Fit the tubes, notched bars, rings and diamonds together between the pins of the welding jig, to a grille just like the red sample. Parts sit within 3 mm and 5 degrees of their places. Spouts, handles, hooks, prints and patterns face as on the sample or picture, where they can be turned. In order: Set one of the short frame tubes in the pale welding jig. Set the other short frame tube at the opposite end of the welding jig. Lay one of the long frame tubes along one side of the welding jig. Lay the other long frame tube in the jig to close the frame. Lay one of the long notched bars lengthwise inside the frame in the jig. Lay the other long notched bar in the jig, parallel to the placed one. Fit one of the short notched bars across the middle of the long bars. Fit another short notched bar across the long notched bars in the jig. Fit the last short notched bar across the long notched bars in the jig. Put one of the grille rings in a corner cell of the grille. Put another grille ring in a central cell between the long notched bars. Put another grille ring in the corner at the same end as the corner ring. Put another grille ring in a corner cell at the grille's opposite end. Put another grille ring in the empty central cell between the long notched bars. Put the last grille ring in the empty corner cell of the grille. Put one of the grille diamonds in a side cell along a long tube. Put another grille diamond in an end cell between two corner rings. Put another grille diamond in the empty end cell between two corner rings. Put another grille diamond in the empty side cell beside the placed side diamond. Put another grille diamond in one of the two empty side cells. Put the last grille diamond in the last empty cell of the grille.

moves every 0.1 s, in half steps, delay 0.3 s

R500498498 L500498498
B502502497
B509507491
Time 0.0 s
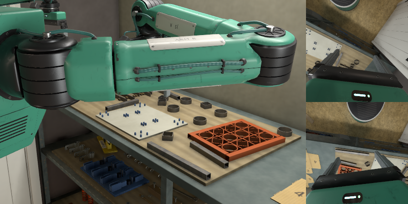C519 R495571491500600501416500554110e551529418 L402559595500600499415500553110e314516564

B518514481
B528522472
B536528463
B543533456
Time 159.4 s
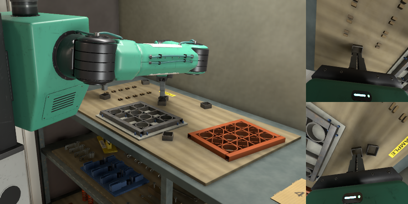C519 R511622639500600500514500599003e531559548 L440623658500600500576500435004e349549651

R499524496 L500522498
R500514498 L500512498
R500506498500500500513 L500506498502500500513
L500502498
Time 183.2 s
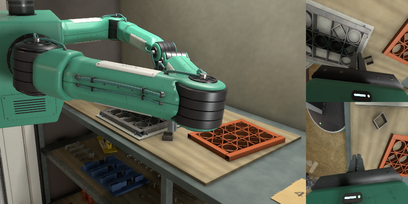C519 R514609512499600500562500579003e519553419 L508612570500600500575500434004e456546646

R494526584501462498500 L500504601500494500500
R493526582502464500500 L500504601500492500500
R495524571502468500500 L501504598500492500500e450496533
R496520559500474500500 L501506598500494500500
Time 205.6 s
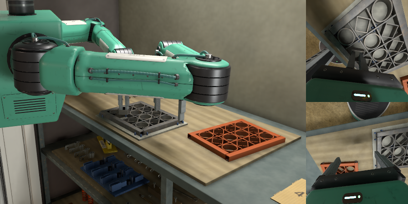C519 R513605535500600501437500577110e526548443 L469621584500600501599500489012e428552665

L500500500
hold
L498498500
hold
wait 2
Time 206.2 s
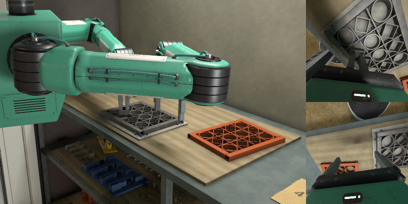C519 R513605535500600501437500577110e526548443 L469621584500600500599500489012e428552665

L498500499
L498504499
L498506499
L498508499
L498508499
L498508499
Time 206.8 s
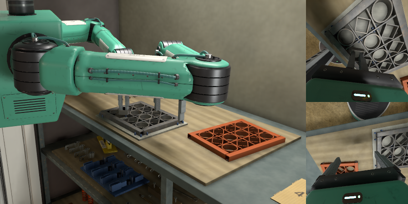C519 R513605535500600501437500577110e526548443 L469622584500600500599500489012e427552665

L500508498
L500510498
L498510499
L498508499
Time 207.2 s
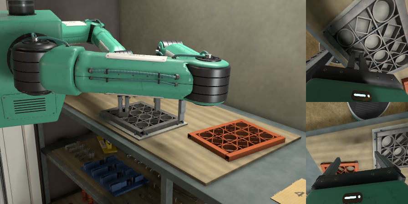C519 R513605535500600501437500577110e526548443 L469624584500600500599500489012e427553665

L498508499
L500508498
L500508498
L498508499
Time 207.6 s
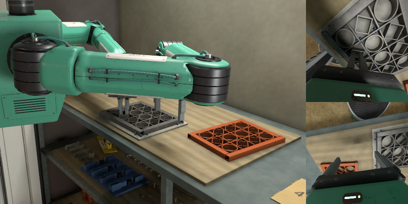C519 R513605535500600501437500577110e526548443 L469626584500600500599500489012e427554665

L498506499
L498504500
hold
hold
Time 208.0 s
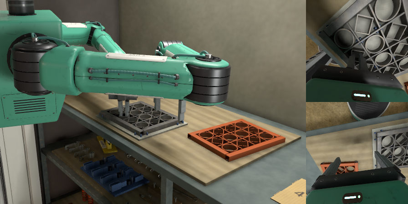C519 R513605535500600501437500577110e526548443 L469628584500600500599500489012e428556665

hold
L500500498500500500494
hold
hold
L498498499
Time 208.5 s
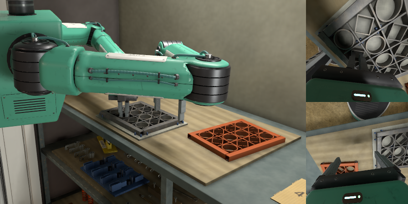C519 R513605535500600501437500577110e526548443 L469629584500600500599500489012e427556665

L498494499
L498486499
L500474498
L500460498e502476501
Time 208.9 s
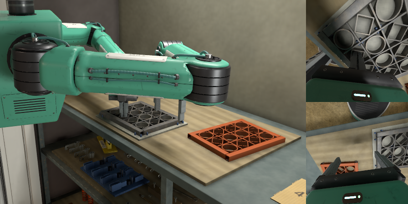C519 R513605535500600501437500577110e526548443 L469629584500600500599500489003e427556665

L495460503500504500500e492474508
L487472515500508500500e478480512
L476482528500516500540
L469482541500524500540
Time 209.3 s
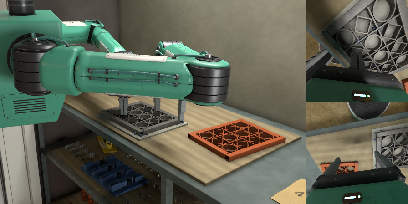C519 R513605535500600501437500577110e526549443 L469623584500600500599500489003e427553665

L463478552500530500540
L458474557500534500540
L455474560500534500540
L455472560500534500537
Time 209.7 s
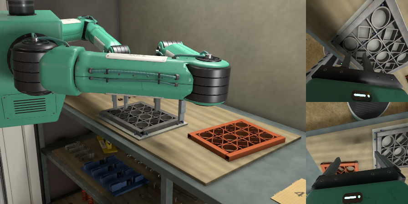C519 R513605535500600501437500577110e526549443 L464619591500600500597500476045e419550669

L455474562502534501500
L455474562502536501500
L455472562500536500500
L455472560500536500500
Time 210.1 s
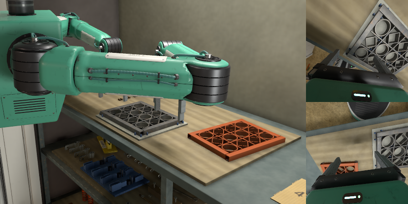C519 R513605535500600501437500577110e526549443 L456614602501600499589499455110e398547674

L458474556502532501500
L464478548502528501500
L474482537500522500500
L479488526500516500500
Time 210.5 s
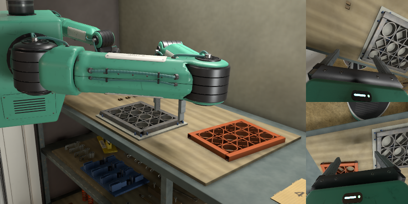C519 R513605535500600501437500577110e526549443 L447609616500600499575499434110e375545675

L487492514500510500500
hold
hold
L500498498
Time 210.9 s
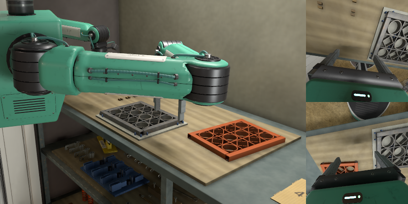C519 R513605535500600501437500577110e526549443 L441605625500600500562499422110e361545672

hold
hold
hold
hold
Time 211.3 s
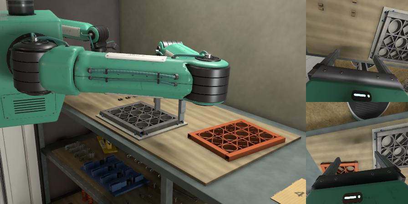C519 R513605535500600501437500577110e526549443 L441605625500600499561499421110e360545672

hold
hold
hold
hold
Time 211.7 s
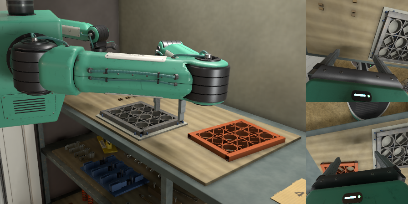C519 R513605535500600501437500577110e526549443 L440605625500600499562499421110e360545672

hold
hold
hold
hold
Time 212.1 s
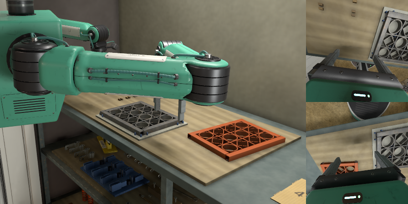C519 R513605535500600501437500577110e526549443 L440605625500600499562499421110e360545672

done
